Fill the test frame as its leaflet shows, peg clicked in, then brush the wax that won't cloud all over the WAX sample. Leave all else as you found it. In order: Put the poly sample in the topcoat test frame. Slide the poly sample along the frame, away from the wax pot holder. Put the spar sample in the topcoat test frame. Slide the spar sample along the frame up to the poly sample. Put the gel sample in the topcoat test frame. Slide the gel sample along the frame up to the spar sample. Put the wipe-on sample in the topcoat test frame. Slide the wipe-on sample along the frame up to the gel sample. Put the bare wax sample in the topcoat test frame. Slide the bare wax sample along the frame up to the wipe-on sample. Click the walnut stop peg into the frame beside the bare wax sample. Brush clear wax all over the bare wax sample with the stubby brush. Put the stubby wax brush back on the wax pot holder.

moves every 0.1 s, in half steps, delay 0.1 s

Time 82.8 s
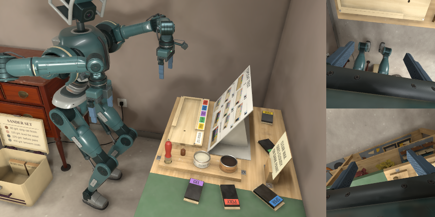C534 R438654469501600500536500593110e363598456 L501644541500600499465499406110e492606615

hold
R500506500 L500506500
R500518500e500518500 L500518500e500518500
R500536500e500536500 L500536500e500536500
R500550500e500548500 L500548500e500548500
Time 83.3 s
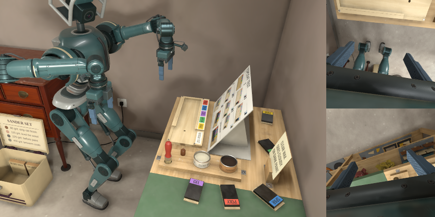C534 R438658469501600500536500593110e363602456 L501648541500600499465499406110e492610615

R500554500e501548498 L500554500e502550501
R500550500e501546498 L500550500e502546501
R500542500e500542500 L500542500e500540500
R500534500e499538502 L500534500e498538499
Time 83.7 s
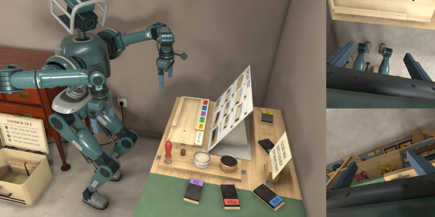C534 R438668469501600500536500593110e363612456 L501658541500600499465499406110e493620615

R500522500e500530503 L500522500e497530498
hold
hold
hold
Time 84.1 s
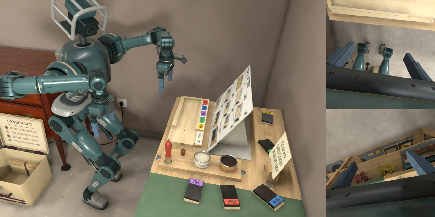C534 R438671469501600500536500593110e363615456 L501661541500600499465499406110e492623615

hold
hold
hold
B500498503
B500495506
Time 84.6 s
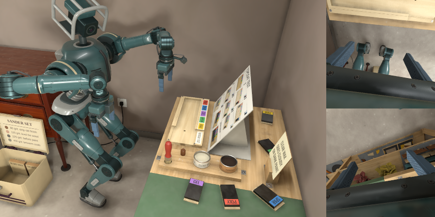C534 R438671469501600500536500593110e363615456 L501661541500600499465499406110e492623615

B500492510
B501489513
B501487516
B501484519
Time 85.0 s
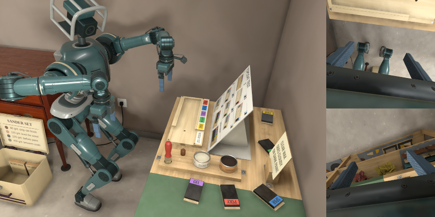C534 R440671467501600500533500594110e367615451 L501661541500600499468499405110e490623615

B501482522
B501479526
B501477529
B501475531
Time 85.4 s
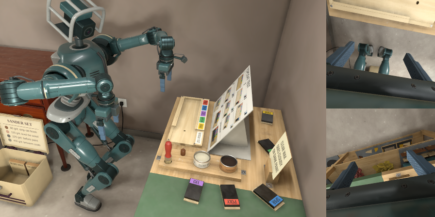C534 R446671464501600500526500596110e374615441 L501661542500600499475499403110e484623614

B501472534
B502471536
B502469538
B502467540
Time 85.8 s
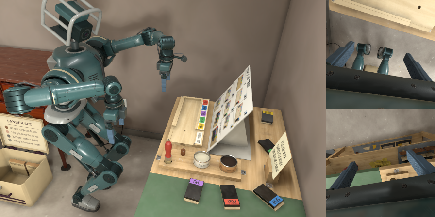C534 R454671459501600500516500599110e386615429 L502661542500600499485499401110e477623612

B502465542
B503464544
B503463546
B503462547
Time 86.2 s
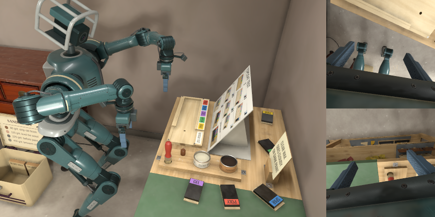C534 R466671453501600500504500600110e402615415 L502661542500600499497499400110e469623608

B503461549
B503460550
B503460550
B503460549
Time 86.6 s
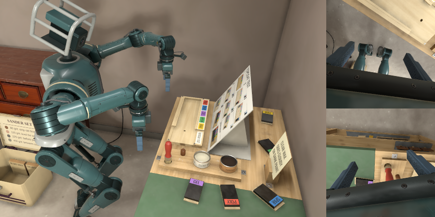C534 R479671450501600500489500599110e422615402 L502661543500600499512499401110e460623604

B503459549
B503459550
B503460550
B503460550
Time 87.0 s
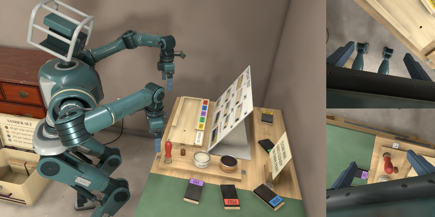C534 R493671448501600501475500597110e444615393 L502661543500600499526499404110e451623597

B503460549
B503461547
B503463546
B502464545
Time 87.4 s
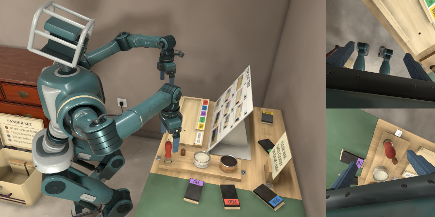C534 R507671448500600501461500592110e466615386 L503661544500600499540499408110e444623590

B502465543
B502466541
B502468539
B502470537
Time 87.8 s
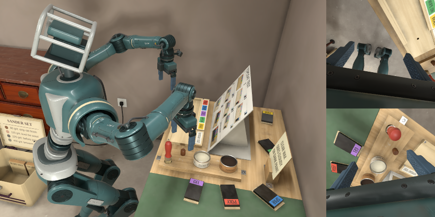C534 R520671450500600501450500586110e486615383 L503661544500600499551499414110e439623583

B502472535
B502474532
B501477529
B501479526
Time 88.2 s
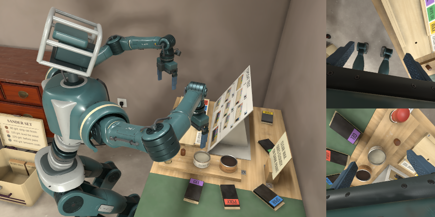C534 R529671453500600501441500581110e501615383 L503661545500600499560499420110e436623577

B501481523
B501483521
B501486518
B500489514
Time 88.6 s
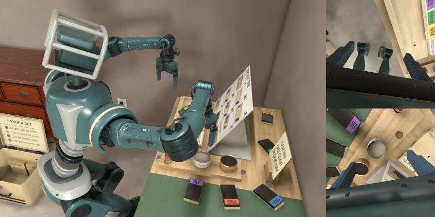C534 R535671455500600501436500577110e512615384 L503661545500600499565499424110e434623573

B500491510
B500494507
hold
hold
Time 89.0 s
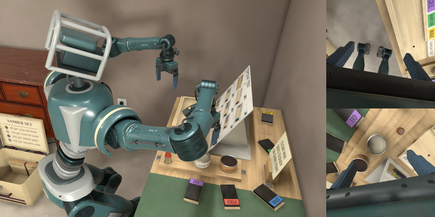C534 R538671456500600501434499575110e515615384 L503661545500600499567499426110e433623571

hold
hold
hold
hold
R502500497500504500500
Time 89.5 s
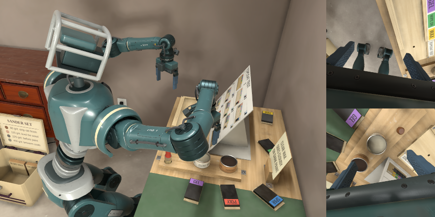C534 R538671456500600501434500575110e515615384 L503661545500600499567499426110e433623571

R506500492500510500500
R512498487500516497500e493500492
R516498482500522497500e488498489
R518498476501528496500e488502486
